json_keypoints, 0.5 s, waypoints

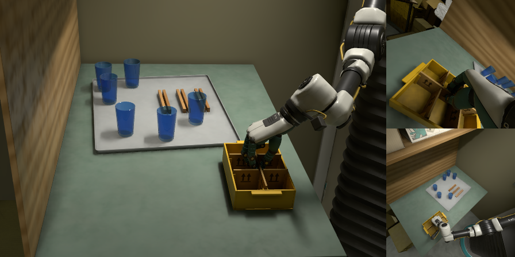R 660 -155 55, 5 -4 -100, 71 -70 7, 0, tips 14 40 125, 23 55 125, 6 55 125, -10 43 56, -22 42 51. Base. Camera 1599 365 756, -69 -53 -50, -63 77 4
{"arm": {"points": [653.6, -150.1, 175.1, 652.9, -148.3, 54.7, 667.0, -162.3, 56.1], "thumb": [14.3, 40.4, 124.5], "index": [23.0, 55.3, 125.3], "middle": [6.0, 55.0, 125.1], "ring": [-10.1, 43.3, 55.8], "little": [-21.7, 41.6, 51.2]}, "base": [0.0, 0.0, 0.000]}

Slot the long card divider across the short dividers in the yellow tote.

{"arm": {"points": [654.0, -150.8, 171.6, 646.4, -142.2, 50.6, 673.8, -169.4, 53.2], "thumb": [14.8, 30.2, 124.6], "index": [23.3, 63.2, 125.4], "middle": [6.0, 62.8, 125.2], "ring": [-10.1, 41.8, 59.3], "little": [-21.7, 40.1, 54.7]}}
